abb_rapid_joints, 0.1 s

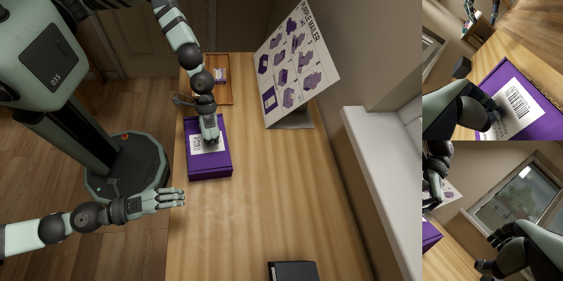R joints 45 80 104 117 -25 7 -106, 534 -257 935, 69 36 -63, 59 22 77, 35, tips 13 15 104, 18 63 105, 3 63 105, -11 64 102. L joints 108 7 50 76 19 -17 -68, 566 -44 864, -2 0 -100, -47 88 1, 0, tips 9 -35 101, 16 -36 103, 3 -41 103, -10 -42 102. Torso joints 684. Base. Camera 655 -360 1476, -11 46 -88, 97 23 0
T_ROB_R: MoveAbsJ [45.4,80.1,103.9,117.2,-24.8,7.4,-106.0], vmax, fine, tool0;
T_ROB_R: g_MoveTo 35.0;
T_ROB_R: Set_thumb [13.1,15.3,104.4];
T_ROB_R: Set_index [17.6,62.9,105.1];
T_ROB_R: Set_middle [3.1,62.9,105.3];
T_ROB_R: Set_ring [-10.6,63.5,102.0];
T_ROB_L: MoveAbsJ [107.6,7.3,49.9,75.6,18.9,-16.6,-67.5], vmax, fine, tool0;
T_ROB_L: g_MoveTo 0.0;
T_ROB_L: Set_thumb [9.2,-35.4,101.1];
T_ROB_L: Set_index [16.1,-36.1,103.2];
T_ROB_L: Set_middle [3.3,-41.2,102.7];
T_ROB_L: Set_ring [-10.3,-41.5,101.8];
Set_torso [684.4];
Set_base [0.0,0.0,0.0];

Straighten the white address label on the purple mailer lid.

T_ROB_R: MoveAbsJ [45.5,79.9,104.0,117.0,-24.5,7.4,-105.9], vmax, fine, tool0;
T_ROB_R: g_MoveTo 34.4;
T_ROB_R: Set_thumb [12.5,15.9,104.4];
T_ROB_R: Set_index [17.5,63.0,105.1];
T_ROB_R: Set_middle [3.2,62.9,105.2];
T_ROB_L: MoveAbsJ [105.5,6.3,48.3,69.8,18.1,-20.0,-69.3], vmax, fine, tool0;
T_ROB_L: Set_thumb [16.9,-65.4,82.0];
T_ROB_L: Set_index [15.5,-20.3,92.6];
T_ROB_L: Set_middle [3.6,-35.0,99.4];
T_ROB_L: Set_ring [-10.4,-42.3,102.1];
Set_base [0.1,0.1,0.0];
